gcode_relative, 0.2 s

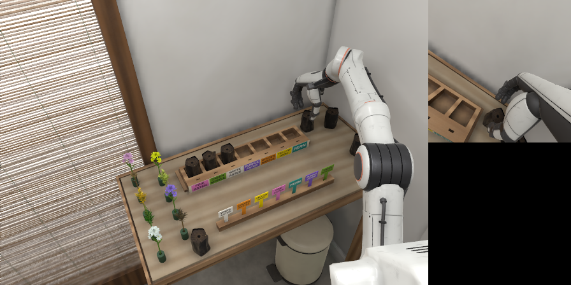R 781 -238 111, -1 1 -100, 100 8 -1, 64, tips 21 24 177, 34 109 178, 9 110 178, -14 57 94, -30 55 85. Base. Camera -79 356 918, 70 -19 -68, -33 -94 -8

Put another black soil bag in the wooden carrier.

G91 G1 X2.3 Y-15.1 Z0.1 A0.0 B0.0 C0.0 S64.3
